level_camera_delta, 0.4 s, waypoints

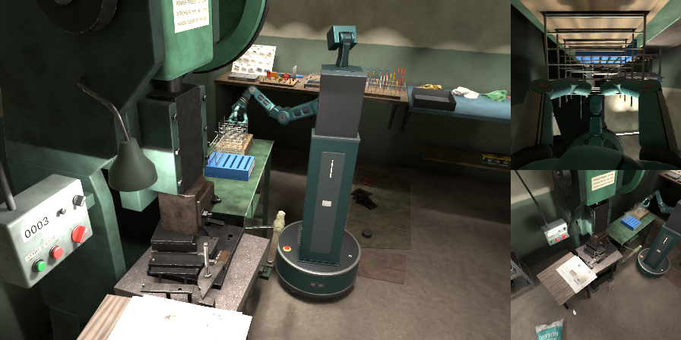R -96 785 2042, -17 50 -85, 80 -44 -41, 16, tips 0 -16 137, 14 8 136, -14 8 136. Base. Camera 1754, 1 47 88, 100 -3 0

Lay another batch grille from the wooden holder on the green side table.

R500500500500500500491t500505500i496498500m504498500 B500500500
